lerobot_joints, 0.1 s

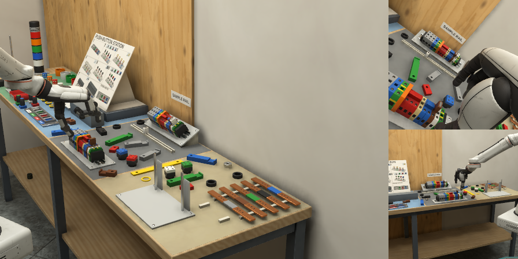R joints -26 -2 127 -86 46 91, 604 109 916, 28 -12 -95, 88 -36 30, 56, tips 22 15 176, 22 122 178, 9 62 106, -14 57 94, -30 56 85. Torso joints 379. Base. Camera -608 -1182 1532, 77 53 -34, 56 -83 0
{"j1.pos": -25.8, "j2.pos": -2.5, "j3.pos": 126.9, "j4.pos": -86.0, "j5.pos": 45.5, "j6.pos": 90.7, "grip.pos": 41, "thumb_x.pos": 21.8, "thumb_y.pos": 14.7, "thumb_z.pos": 176.4, "index_x.pos": 21.5, "index_y.pos": 122.3, "index_z.pos": 178.0, "middle_x.pos": 8.8, "middle_y.pos": 61.8, "middle_z.pos": 105.5, "ring_x.pos": -14.0, "ring_y.pos": 57.0, "ring_z.pos": 94.1, "little_x.pos": -30.0, "little_y.pos": 55.6, "little_z.pos": 84.7, "t1.pos": 379.4, "forward.pos": 0.0, "left.pos": 0.0, "turn_left.pos": 0.0}

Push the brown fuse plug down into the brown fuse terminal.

{"j1.pos": -25.8, "j2.pos": -2.4, "j3.pos": 126.9, "j4.pos": -86.0, "j5.pos": 45.5, "j6.pos": 90.8, "grip.pos": 32, "thumb_x.pos": 91.0, "thumb_y.pos": 72.9, "thumb_z.pos": 157.6, "index_x.pos": 28.6, "index_y.pos": 174.4, "index_z.pos": 161.5, "middle_x.pos": 5.8, "middle_y.pos": 107.2, "middle_z.pos": 164.7, "ring_x.pos": -16.5, "ring_y.pos": 72.0, "ring_z.pos": 137.1, "little_x.pos": -32.5, "little_y.pos": 60.1, "little_z.pos": 108.2, "t1.pos": 379.4, "forward.pos": 0.1, "left.pos": 0.2, "turn_left.pos": 0.0}
